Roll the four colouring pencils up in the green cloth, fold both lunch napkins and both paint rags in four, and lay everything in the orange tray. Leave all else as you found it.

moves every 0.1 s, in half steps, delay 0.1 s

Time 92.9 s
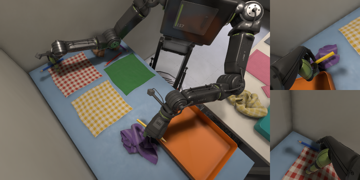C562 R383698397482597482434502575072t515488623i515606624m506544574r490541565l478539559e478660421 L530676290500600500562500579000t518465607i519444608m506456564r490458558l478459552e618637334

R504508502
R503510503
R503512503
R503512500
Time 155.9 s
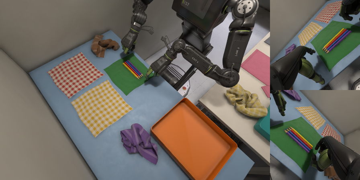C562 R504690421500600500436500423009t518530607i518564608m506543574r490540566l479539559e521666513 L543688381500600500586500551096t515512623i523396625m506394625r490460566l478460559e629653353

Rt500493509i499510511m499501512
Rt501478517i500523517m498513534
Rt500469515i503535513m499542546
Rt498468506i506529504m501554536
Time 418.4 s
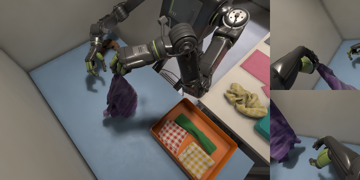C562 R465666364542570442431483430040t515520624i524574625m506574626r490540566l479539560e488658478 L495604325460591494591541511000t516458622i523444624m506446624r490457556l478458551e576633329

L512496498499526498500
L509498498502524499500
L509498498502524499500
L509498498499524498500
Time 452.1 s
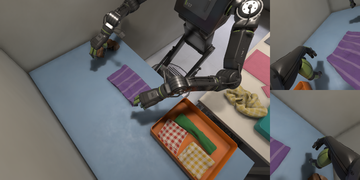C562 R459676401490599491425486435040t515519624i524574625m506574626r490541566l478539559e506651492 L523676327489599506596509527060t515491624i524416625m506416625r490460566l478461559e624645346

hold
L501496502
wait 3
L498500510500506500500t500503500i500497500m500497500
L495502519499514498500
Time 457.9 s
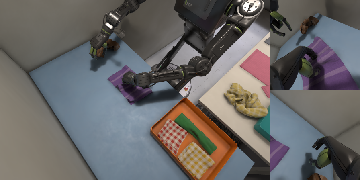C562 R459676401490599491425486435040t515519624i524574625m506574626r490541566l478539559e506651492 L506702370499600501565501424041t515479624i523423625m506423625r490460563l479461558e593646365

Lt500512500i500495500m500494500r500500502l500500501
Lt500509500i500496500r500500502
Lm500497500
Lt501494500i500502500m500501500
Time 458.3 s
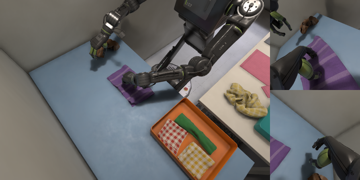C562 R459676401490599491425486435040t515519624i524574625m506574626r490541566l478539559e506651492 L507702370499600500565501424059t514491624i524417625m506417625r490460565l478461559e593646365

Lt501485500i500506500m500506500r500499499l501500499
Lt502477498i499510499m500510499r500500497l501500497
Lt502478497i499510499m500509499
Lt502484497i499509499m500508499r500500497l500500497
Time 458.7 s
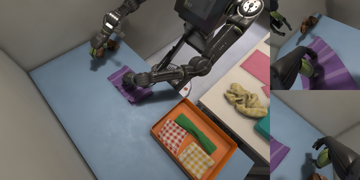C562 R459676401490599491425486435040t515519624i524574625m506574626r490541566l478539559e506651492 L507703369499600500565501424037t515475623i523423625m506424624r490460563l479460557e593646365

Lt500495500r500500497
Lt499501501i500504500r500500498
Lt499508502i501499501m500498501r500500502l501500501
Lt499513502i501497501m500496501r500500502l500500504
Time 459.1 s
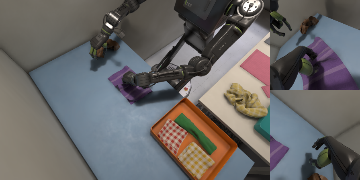C562 R459676401490599491425486435040t515519624i524574625m506574626r490541566l478539559e506651492 L506703370499600501565502424023t516467622i523429624m506430624r491460560l479460555e593646365

Lt499513502i501496501m500496501r500500502
Li501498500m500499501r500500502l500500502
L507506499500500500500t500508501i500499501m500500501l500500501
Lt501499500r499499503
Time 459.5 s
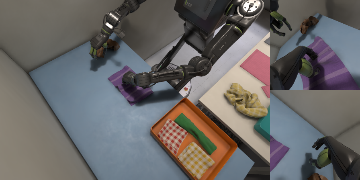C562 R459676401490599491425486435040t515519624i524574625m506574626r490541566l478539559e506651492 L506702370499600501565501424035t514477624i524426625m507427625r491460564l479461559e593646365

L507508496502500499500t501492499i500503500m500502499r499499500l500500499
Lt502486498i499506499m500505499r500500497l501500497
Lr500500497
L506506501500500500500t501494499r500500497l501499497
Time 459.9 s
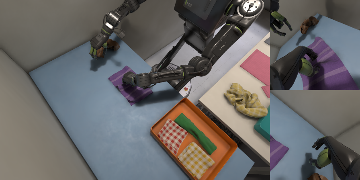C562 R459676401490599491425486435040t515519624i524574625m506574626r490541566l478539559e506651492 L507703369499600502565502424023t516468623i523430625m506430624r490460563l479461557e593646365

Lt499500500r500500497
Lt499503501i501501500l500500498
Lr500500499
Lt500506502i501500501m500499501r500500502l501500501
L507506496500500500500t499508502i500500501m500500501r500500504l500501504
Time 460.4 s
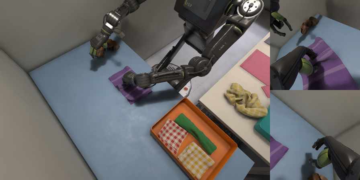C562 R459676401490599491425486435040t515519624i524574625m506574626r490541566l478539559e506651492 L506703370498600502565503424019t516466623i524432625m506432624r490460560l479460554e593646365

hold
L507506499501500502500t500501501r500500504l500501503
L506508498t500495499i500504499m500503499r500499501l500500501
L506508498503500500500t501488497i499507498m500506498r500499498l501499498
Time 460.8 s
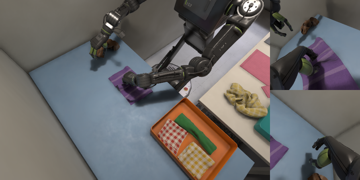C562 R459676401490599491425486435040t515519624i524574625m506574626r490541566l478539559e506651492 L507702370497600503565504424021t515468623i523432625m506432625r490460565l479461559e594647364

Lt502484495i499509498m499508497r500500497
L506506501i499507498m499507498r500500497l501499497
L506506498501500502500t501492497i500505499r500500497l500500498
Li500505499m500504499l500500498
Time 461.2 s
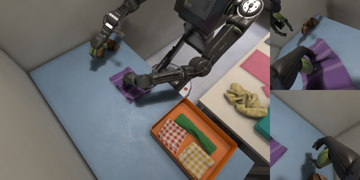C562 R459676401490599491425486435040t515519624i524574625m506574626r490541566l478539559e506651492 L507703370496600504565506424002t516456620i523440623m506439623r490460562l479460556e594647365

L507504499501500502500t501494498r500500497l500500498
L507504499t501493498m500504499l500499498
R503498500 Li499505499m500505499r500499497l500499498
L506504498500500500500t501492497l500499498
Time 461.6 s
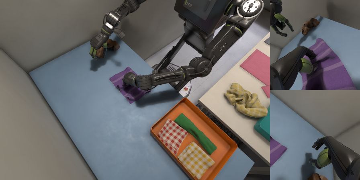C562 R459676401490599491425486435040t515519624i524574625m506574626r490541566l478539559e506651492 L507703370495600505565508424001t516455621i523440624m506440623r490460558l479459553e594647365

Li499506499
Lt501491497m500505498r499499499l500499499
L506506501
Li499506498m500506498r499499499
Lt501490496i499507498r500499499
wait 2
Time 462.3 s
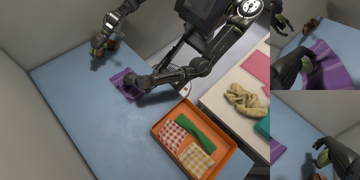C562 R459676401490599491425486435040t515519624i524574625m506574626r490541566l478539559e506651492 L507703370494600506565508424000t516456621i523441624m506440624r490457556l478458551e594648364

L506500498m499507498
L506490498e501492492
L504478499t501489496
L504466499500500500500m500506497
L506462501i499507498
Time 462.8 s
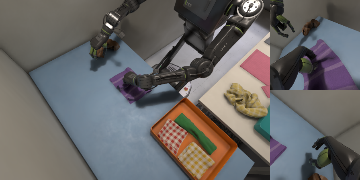C562 R459676401490599491425486435040t515519624i524574625m506574626r490541566l478539559e506650492 L507700369495600506565508424000t516456622i523441624m505441624r490457556l478458551e595647363

L504462499m500507497
L503464500t501488495i499508497
L504464499
L503464497
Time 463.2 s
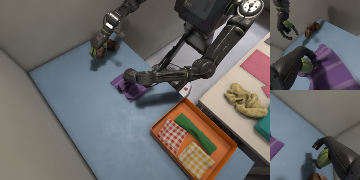C562 R459676401490599491425486435040t515519624i524574625m506574626r490541566l478539559e506650492 L507692369495600506565508424000t516456622i523441625m506441625r490457556l478458551e596645360

L503464497
L506462498499500498500
L506458498
L507452496
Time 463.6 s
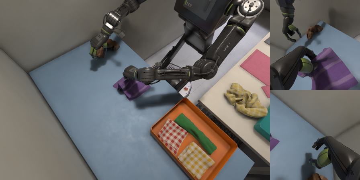C562 R459676401490599491425486435040t515519624i524574625m506574626r490541566l478539559e506650492 L508685368496600505565507424000t516456622i523441625m506441625r490457556l478458551e597643358

L508448494
L508446494
L509446495
L509446492
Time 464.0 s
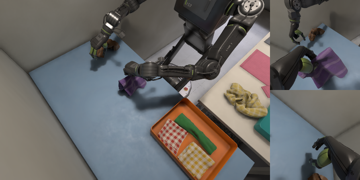C562 R459676401490599491425486435040t515519624i524574625m506574626r490541566l478539559e506650492 L509674367496600505565506424000t516456622i523441625m506441625r490457556l478458551e597639355

L510446490500498500500
L516444485500490500500e512476477
L519440479500480500500
L524444473500474500500
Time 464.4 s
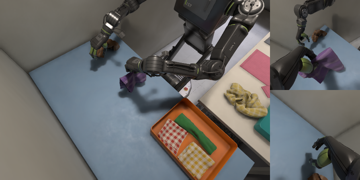C562 R459676401490599491425486435040t515519624i524574625m506574626r490541566l478539559e506651492 L511662364496600504569506428000t516456622i523441625m506441625r490457556l478458551e599635351

L524448470501474502500
L521460475500478500500
L514470483500484500500
L508484494500490500500
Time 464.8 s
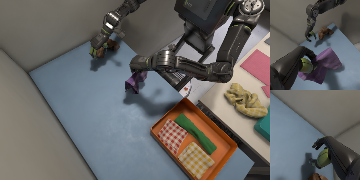C562 R459676401490599491425486435040t515519624i524574625m506574626r490541566l478539559e506651492 L516652358494600504581507441000t516456622i523441625m506441625r490457556l478458551e605632346

hold
hold
hold
L503498500
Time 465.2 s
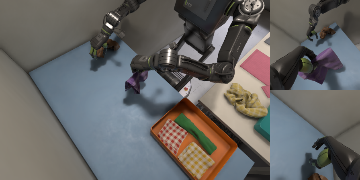C562 R459676401490599491425486435040t515519624i524574625m506574626r490541566l478539559e506651492 L516651358494600504583507444000t516456622i523441625m506441625r490457556l478458551e606632345

hold
L504498499
hold
L503500500
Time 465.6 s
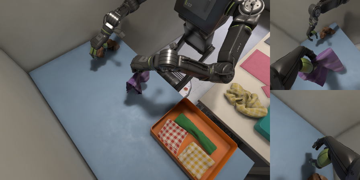C562 R459676401490599491425486435040t515519624i524574625m506574626r490541566l478539559e506651492 L516651358494600504583507444000t516456622i523441625m506441625r490457556l478458551e607632345

hold
L501498502
hold
hold
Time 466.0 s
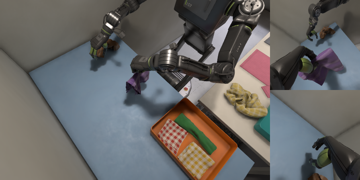C562 R459676401490599491425486435040t515519624i524574625m506574626r490541566l478539559e506651492 L516651358494600504582507444000t516456622i523441625m506441625r490457556l478458551e607632345

hold
hold
hold
hold
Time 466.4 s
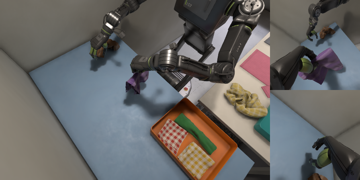C562 R459676401490599491425486435040t515519624i524574625m506574626r490541566l478539559e506651492 L516651358494600504582507444000t516456622i523441625m506441625r490457556l478458551e607632345

hold
hold
hold
hold
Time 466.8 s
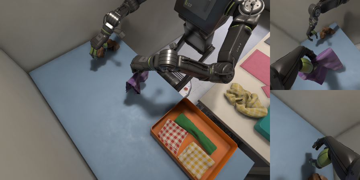C562 R459676401490599491425486435040t515519624i524574625m506574626r490541566l478539559e506651492 L516651358494600504582507444000t516456622i523441625m506441625r490457556l478458551e607632345

hold
hold
B507500500
B518500500
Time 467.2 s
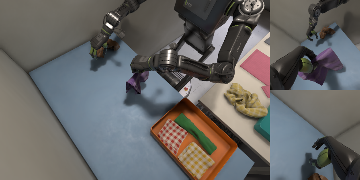C562 R459676401490599491425486435040t515519624i524574625m506574626r490541566l478539559e506651492 L516651358494600504582507444000t516456622i523441625m506441625r490457556l478458551e607632345

B530500500
B538500500
B543500500
B544500500
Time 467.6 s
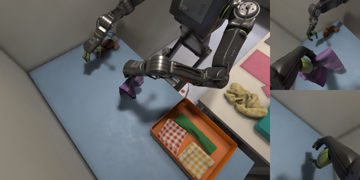C562 R449676392490599491425486435040t515519624i524574625m506574626r490541566l478539559e497650484 L505651348494600504583507444000t516456622i523441625m506441625r490457556l478458551e597632338

B540501500
B532501500
B521500500
B509500501
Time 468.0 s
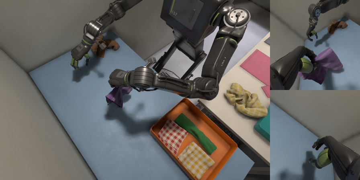C562 R436676380490599491425487435040t515519624i524574625m506574626r490541566l478539559e484651473 L493651337495600504582507444000t516456622i523441625m506441625r490457556l478458551e585632326

hold
hold
hold
hold
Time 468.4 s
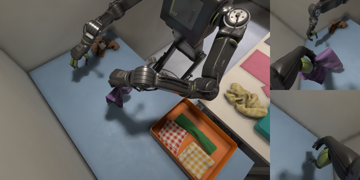C562 R436675381489599491425486435040t515519624i524574625m506574626r490541566l478539559e482651472 L493650337494600503583507444000t516456622i523441625m506441625r490457556l478458551e584632325

hold
hold
hold
hold
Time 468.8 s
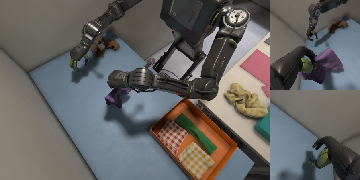C562 R435676380490599491425486435040t515519624i524574625m506574626r490541566l478539559e482651471 L492651337494600504583507444000t516456622i523441625m506441625r490457556l478458551e583632325

hold
hold
hold
L501498492500496500500
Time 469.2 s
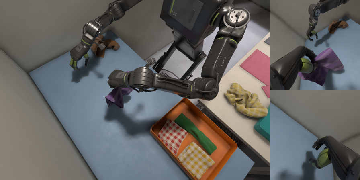C562 R436676380490599491425486435040t515519624i524574625m506574626r490541566l478539559e482651471 L493651337494600504583507444000t516456622i523441625m506441625r490457556l478458551e583632325

L504496463500488500500
L511494419500474500500e511498494
L524494374500458500500e519504492
L543498335500446500500e530504489
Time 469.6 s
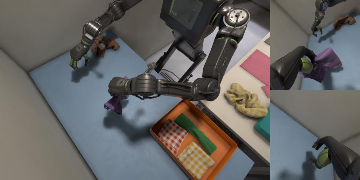C562 R435676380490599491425486435040t515519624i524574625m506574626r490541566l478539559e482651471 L494650324494600503590507456000t516456622i523441625m506441625r490457556l478458551e584632324

L569502306498438501500e538504487
L600508291498430501500e550504485
L630518295500428500500e555506486
L651522309497430500500e557506487
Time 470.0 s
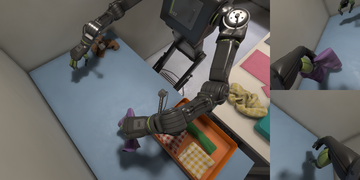C562 R436676380490599491425486435040t515519624i524574625m506574626r490541566l478539559e482650471 L511652281493600500600507504000t516456622i523442624m506441625r490457556l478458551e593633321

L661524334497434500500e559508490
L663524364499440498500e555508494
L648522397499450498500e547508498
L623518426497460500500e538506500
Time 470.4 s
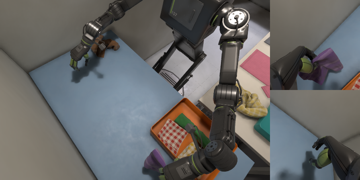C562 R436676380490599491425486435040t515519624i524574625m506574626r490541566l478539559e482651471 L545658246494600498587507549000t516456622i523442624m506441625r490457556l478458551e606634319

L592514451496470498500e528506500
L555506476497482497500e516504500
L522500492
hold
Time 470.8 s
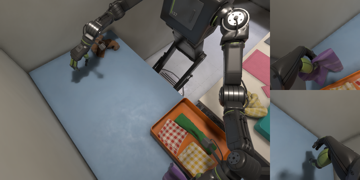C562 R436676380490599491425486435040t515519624i524574625m506574626r490541566l478539559e482651471 L563661236495600496576507565000t516456622i523442624m506441625r490457556l478458551e613636319

L500496503
hold
hold
hold
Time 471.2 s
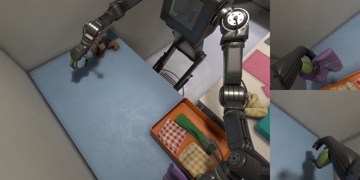C562 R436676380490599491425486435040t515519624i524574625m506574626r490541566l478539559e482651471 L563661236495600496576507565000t516456622i523442624m506441625r490457556l478458551e613636319

L499496506
L498494507
hold
L498496504
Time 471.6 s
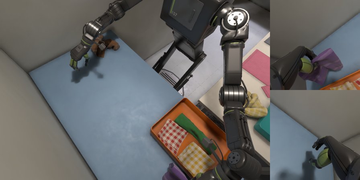C562 R436676380490599491425486435040t515519624i524574625m506574626r490541566l478539559e482651471 L562661237495600496576507565000t516456622i523442624m506441625r490457556l478458551e614636319

hold
hold
hold
hold
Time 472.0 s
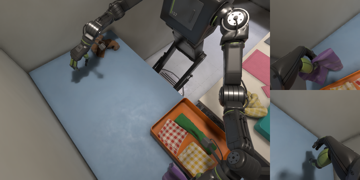C562 R436676380490599491425486435040t515519624i524574625m506574626r490541566l478539559e482651471 L562661237495600496576507565000t516456622i523442624m506441625r490457556l478458551e613636319

hold
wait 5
L501498504
L501506504498500501500
L499514506
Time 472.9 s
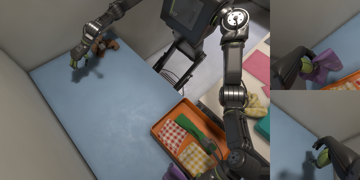C562 R436676380490599491425486435040t515519624i524574625m506574626r490541566l478539559e482651471 L562661237495600496576507565000t516456622i523442624m506441625r490457556l478458551e614636319

L502522509500500503500
L506526513498500504500
L516520520
L526512525497500503500
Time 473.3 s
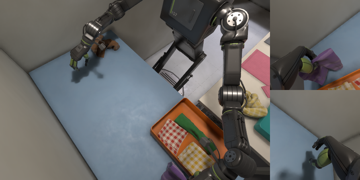C562 R436676380490599491425486435040t515519624i524574625m506574626r490541566l478539559e482651471 L563666238493600495576509565000t516456622i523442624m506441625r490457556l478458551e616640321

L531506529
L530504530498500501500
L530504527498500501500
L530504527500500503500
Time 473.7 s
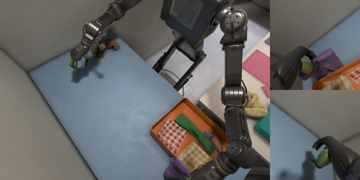C562 R436676380490599491425486435040t515519624i524574625m506574626r490541566l478539559e482651471 L569669243492599493576511565000t516456622i523442624m506441625r490457556l478458551e624646325

L528504528500500503500
L528504528498500501500
L530504527498500501500
L530504527498500501500
